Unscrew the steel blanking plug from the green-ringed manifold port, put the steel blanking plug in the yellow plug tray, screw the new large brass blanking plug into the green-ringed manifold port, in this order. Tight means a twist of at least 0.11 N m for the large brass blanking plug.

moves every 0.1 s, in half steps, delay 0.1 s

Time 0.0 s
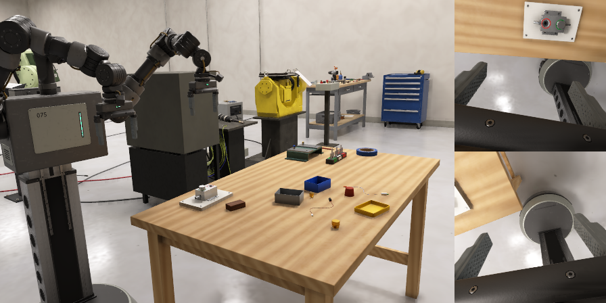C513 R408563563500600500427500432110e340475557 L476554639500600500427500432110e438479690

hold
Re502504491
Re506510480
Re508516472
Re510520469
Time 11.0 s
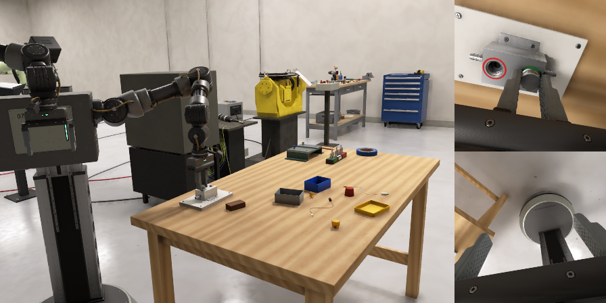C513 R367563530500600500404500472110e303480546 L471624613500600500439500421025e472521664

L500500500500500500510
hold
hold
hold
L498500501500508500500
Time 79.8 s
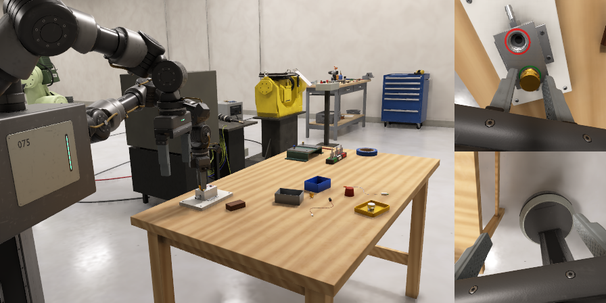C513 R468563473500600500471500404110e420480428 L471624612500600500537500407035e420529634

L500498500500502500465
hold
hold
hold
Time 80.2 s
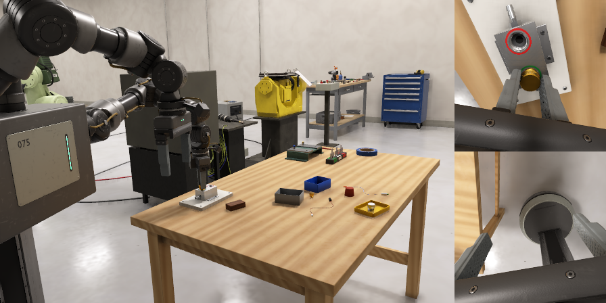C513 R468563473500600500471500404110e420480428 L471624613500600500537500407026e420529634

L500500500500524500500
L500500500500568500500e503488497
L500500500500598500500
L500500500500610500500
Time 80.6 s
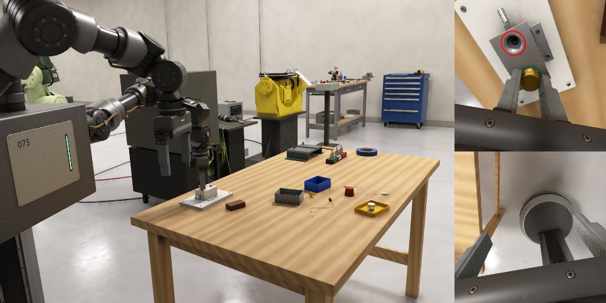C513 R468563473500600500471500404110e420480428 L471624612500600500515500401025e421528634

L500500500500610500500
L500500500500610500500
L500500500500610500500
L500500500500610500500
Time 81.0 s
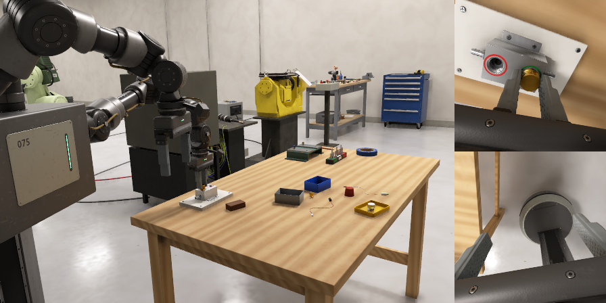C513 R468563473500600500471500404110e420480428 L471624612500600500438500422025e421525633

L500500500500610500500
L499500502501610498500
L499500502501612498500e508480490
L499500502502610501500
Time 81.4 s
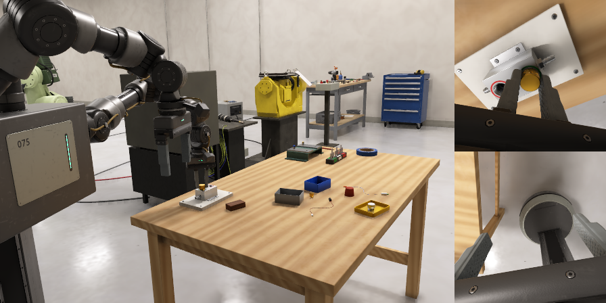C513 R468563473500600500471500404110e420480428 L471624612500600500402500482025e422523632

L502500501501610498500
L502500501501608498500
L502500501501612498500
L502500501501610498500
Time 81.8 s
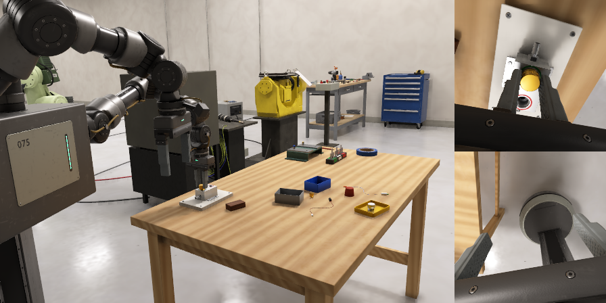C513 R468563473500600500471500404110e420480428 L471624612500600500419500559025e424519631

L502500501501612498500
L502500501501610498500
L502500501501610498500
L502500501501610498500e511478487
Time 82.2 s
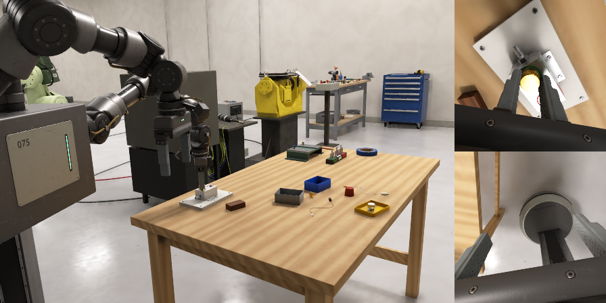C513 R468563473500600500471500404110e420480428 L471624612499600500499500600025e425516629

L502500501501610498500
L502500501500612500500
L503500499500610500500
L501500498501610498500
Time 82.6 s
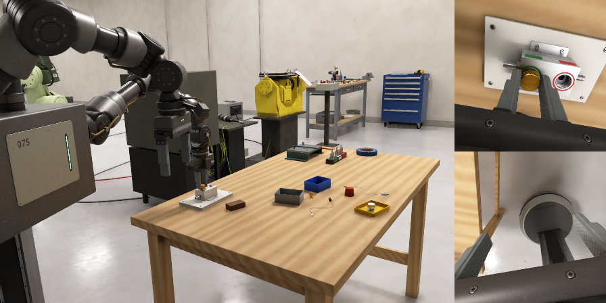C513 R468563473500600500471500404110e420480428 L471624613499600500572500569025e428512626

L501500498500610500500
L501500498500612500500
L501500498498588499500
L501500498500542500500
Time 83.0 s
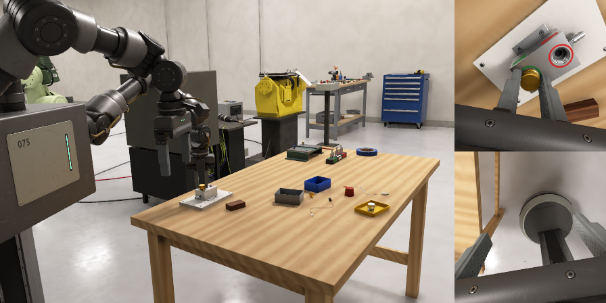C513 R468563473500600500471500404110e420480428 L471624613500600500600500504025e430508624

hold
hold
L501500498500500500510
hold
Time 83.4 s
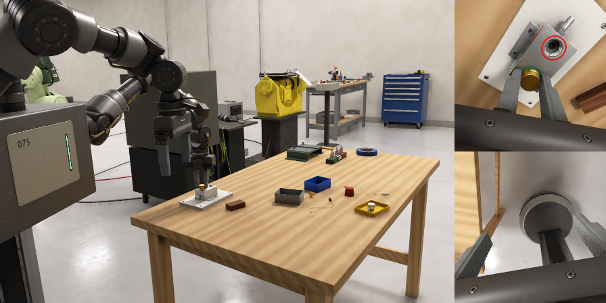C513 R468563473500600500471500404110e420480428 L471624613500600500597500475025e430508623

hold
hold
L499500502500492500500
L499500502500454500500
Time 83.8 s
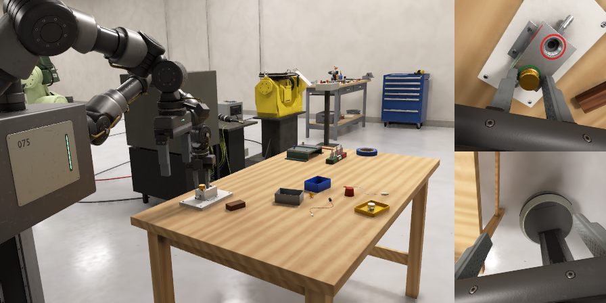C513 R468563473500600500471500404110e420480428 L471624612500600500597500475035e430508623

L498498499500412500500
L501498498500394500500
L501500498500390500500e491512510
L500500500500390500500
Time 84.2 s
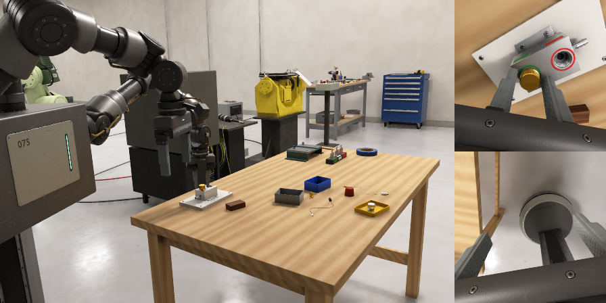C513 R468563473500600500471500404110e420480428 L471624612500600500596500528035e429510625

L497500501500390500500
L500500500500390500500
L498500499500388500500
L500500500500390500500
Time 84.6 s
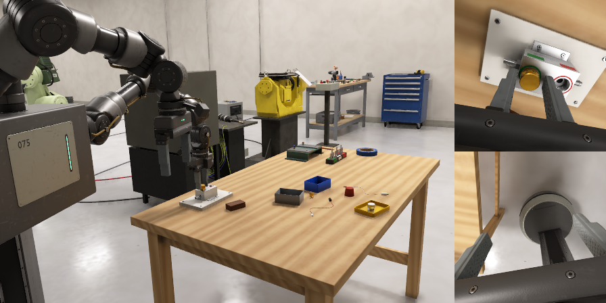C513 R468563473500600500471500404110e419480428 L471624613500600500545500589035e426514627

L498500499500390500500
L500500500500390500500
L501500498500390500500
L500500500500390500500
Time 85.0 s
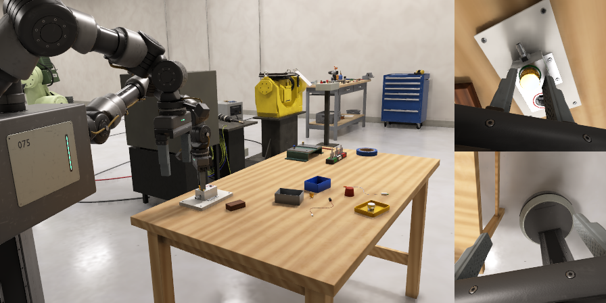C513 R468563473500600500471500404110e419480428 L471624613500600500464500593035e424518630

L500498500500390500500
L498500499499390502500e499508504
L498500499499390502500
L498500499500388500500
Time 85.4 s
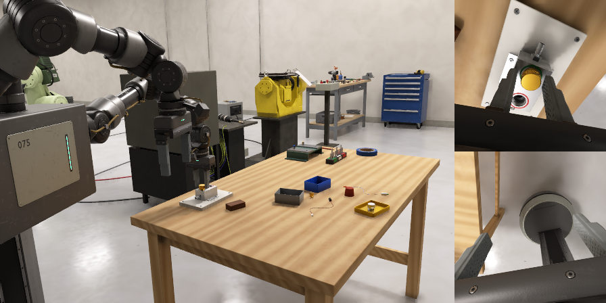C513 R468563473500600500471500404110e419480428 L471624612500600500412500548035e423520631

L500500500500390500500
L500500500500390500500
L500498500500390500500
L501498498500390500500
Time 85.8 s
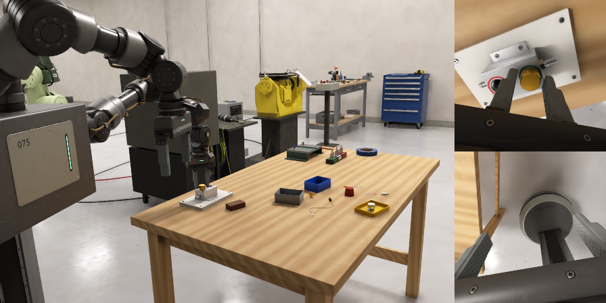C513 R468563473500600500471500404110e420480428 L471624613500600500409500458035e422523633

L501500498500390500500
L500500500499390502500
L500500500500388500500
L498500499500388500500
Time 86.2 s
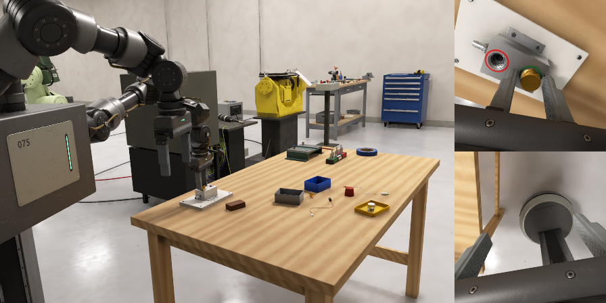C513 R468563473500600500471500404110e420480428 L471624612500600500468500405035e421527634

L498500499498398499500
L500498500500436500500
L500498500500478500500
hold
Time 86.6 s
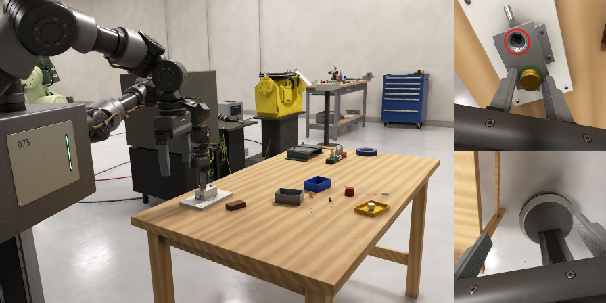C513 R468563473500600500471500404110e420480428 L471624612500600500536500407035e420528634

L500500500500500500465
hold
hold
hold
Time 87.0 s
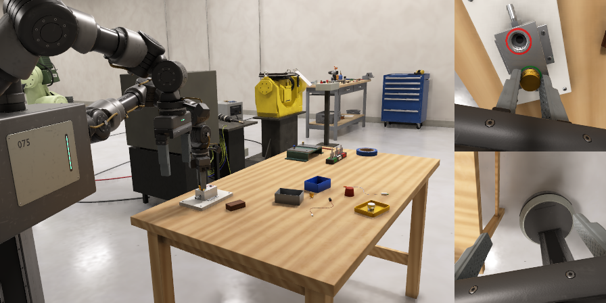C513 R468563473500600500471500404110e420480428 L471624612500600500538500407025e420528634

L500500500500508500500
L500500500500546500500
L500500500500588500500
L500500500500608500500
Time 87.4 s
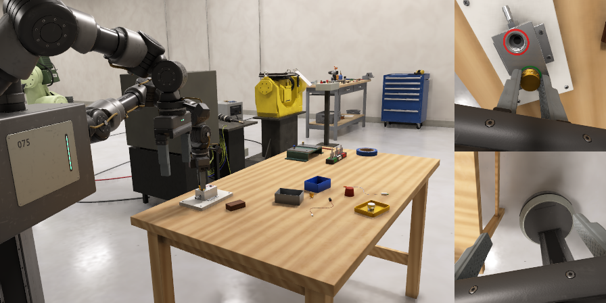C513 R468563473500600500471500404110e420480428 L471624612500600500525500403025e421528634

L500500500500610500500
L500500500500610500500
L500500500500610500500e506482494
L500500500501610498500
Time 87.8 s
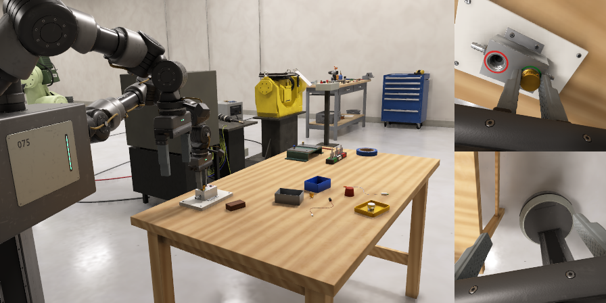C513 R468563473500600500471500404110e420480428 L471624612500600500447500415025e421526634

L500500500501610498500
L500500500500610500500
L500500500501610498500
L500500500501610498500
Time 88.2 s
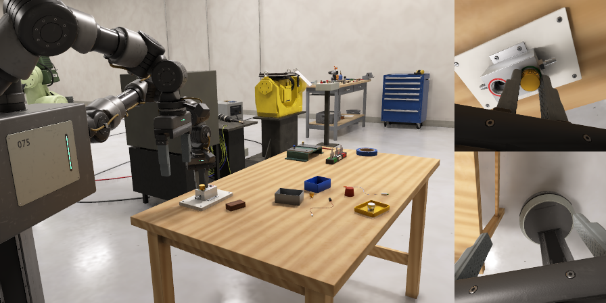C513 R468563473500600500471500404110e420480428 L471624612499600500402499481025e422523632

L500500500501610498500
L502500501501612498500
L502500501501610498500
L502500501501610498500
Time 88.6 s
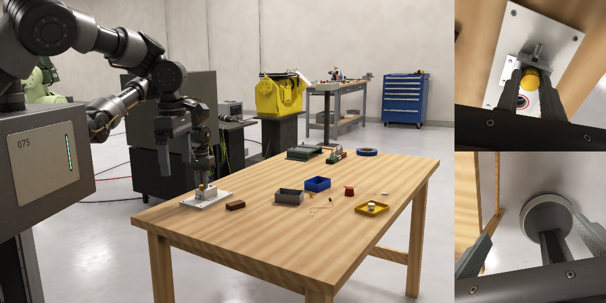C513 R468563473500600500471500404110e420480428 L471624612499600500419500559025e424520631

L502500501501610498500
L502500501501610498500
L502500501501612498500e508478488
L502500501501612498500
